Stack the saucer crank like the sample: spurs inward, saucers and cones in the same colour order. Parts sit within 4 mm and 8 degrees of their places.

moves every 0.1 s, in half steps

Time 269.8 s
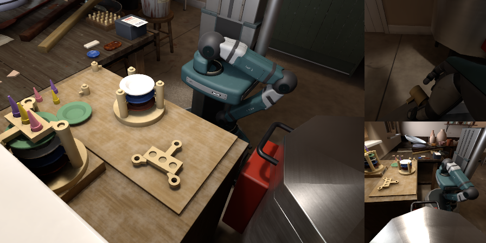C544 R603751472545582535548511413040t515507624i515580625m506543574e614636459

Rt500504500i500495500
Rt500505500i500495500
Rt500505500i500495500
Rt500505500i500495500
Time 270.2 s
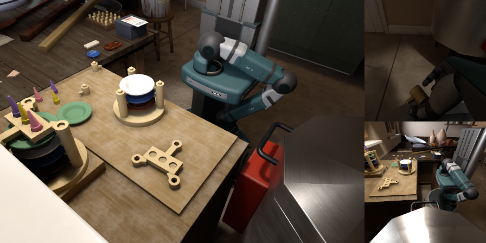C544 R603751473545582535548511413031t515513624i515573625m506543574e614636459

Rt500504500i500495500
Rt500505500i500495500
Rt500505500i500495500
Rt500505500i500495500
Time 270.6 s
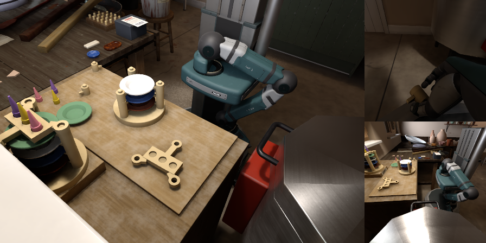C544 R603751473545582535548511413023t515518624i515568626m506543574e614636459

Rt500505500i500495500
Rt500505500i500495500
Rt500505500i500495500
Rt500501500i500498500
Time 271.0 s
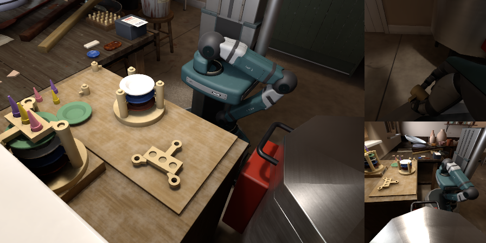C544 R603751473545582535548511413017t515521625i515564626m506543574e614636459

Rt500504499i500495498m500500498
Rt500506499i501493498m500500497
Rt500508499i501492498m500500497
Rm500500497
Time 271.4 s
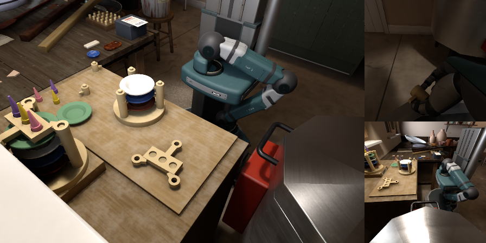C544 R603751473545582535548511413016t515522624i515562625m506544572e614636459

Rt501508499m500500497
Rm500500497
Rm500500497
hold
Rm500500497
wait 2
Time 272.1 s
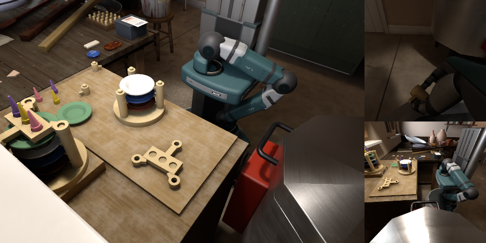C544 R603751473545582535548511413016t515522624i515562626m507544566e614636459

R500496500m500501498
R500484500e501484499
R500468500e500468500
R500454500e500454500
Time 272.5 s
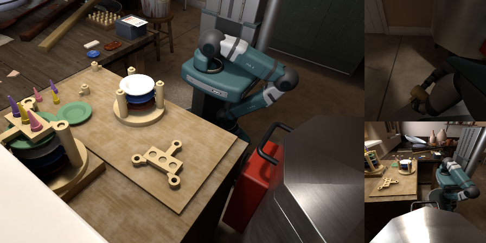C544 R603746472545582535548511413017t515522624i515562626m507545565e614633459

R500446500e501446499
R500446500e501446499
R500452500e500452500
R500454500e500454500
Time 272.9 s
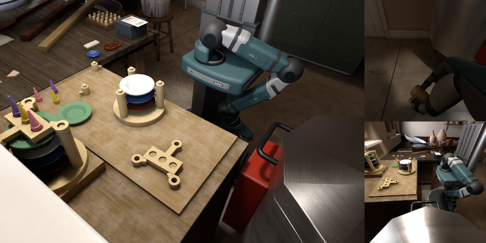C544 R603736472545582535548511413017t515522624i515562626m507545564e614622459

R499456501e500454500
R499458501e500456500
R500468500e499466501
R500484500
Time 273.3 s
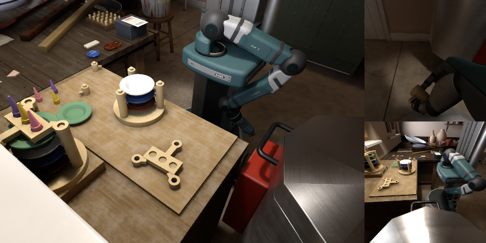C544 R603727472545582535548511413017t515522624i515562626m507545564e614613459

hold
hold
hold
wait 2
R500496500
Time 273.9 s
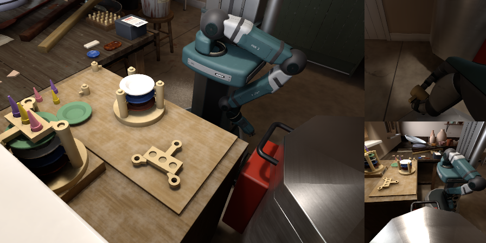C544 R603727473545582535548511413017t515522624i515562626m507545564e614613459

R500490500e500490500
R500484500e500482500
R500478500e500476500
R500472500e500472500
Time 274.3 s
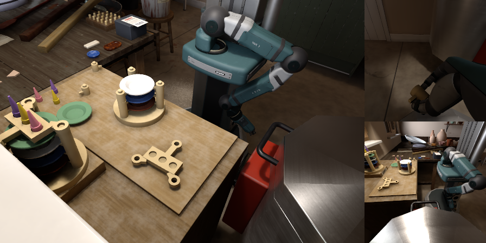C544 R603724473545582535548511413017t515522624i515562626m507545564e614609459

R500466500e500464500
R500460500e500458500
R500454500e500454500
R500448500e501448499
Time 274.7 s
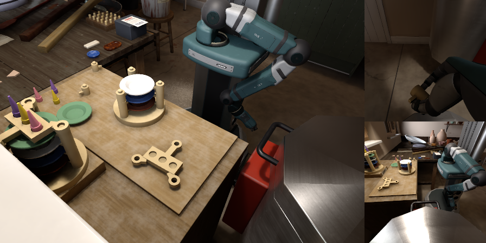C544 R603717472545582535548511413017t515522624i515562626m507545564e614601459

R500442500e503444500
R500444500e503446500
R500452500e501452499
R500458500e500458500
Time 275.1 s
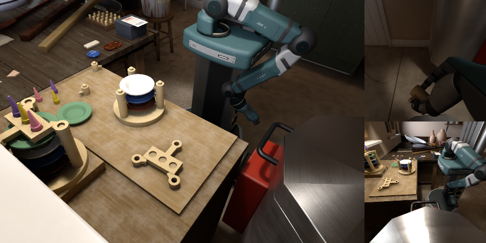C544 R603704472545582535548511413017t515522624i515562626m507545564e614590459

R499458501e500458500
R499456501e500456500
R500456500e500454500
R500454500e500454500
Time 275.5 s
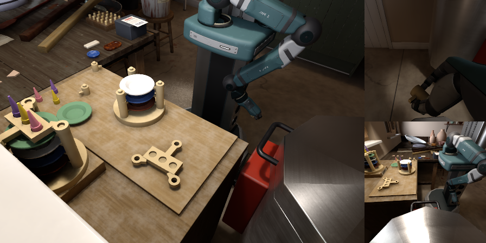C544 R603695472545582535548511413017t515522624i515562626m507545564e614581459

R500454500e500454500
R500452500e500452500
R500452500e500452500
R500452500e500452500
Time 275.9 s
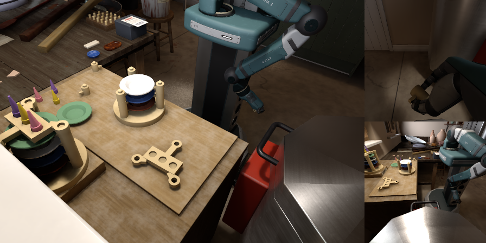C544 R603685472545582535548511413017t515522624i515562626m507545564e614571459

R500456500e500454500
R500456500e500454500
R500452500e500452500
R500450500e501450501
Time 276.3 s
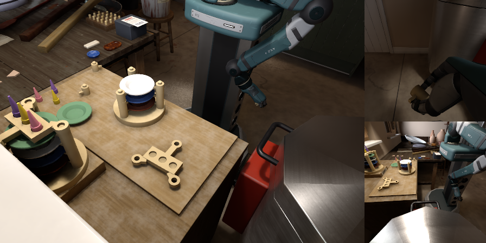C544 R603675472545582535548511413017t515522624i515562626m507545564e614561459

R500452500e500452500
R500456500e500454500
R500454500e500454500
R499454501e500454500
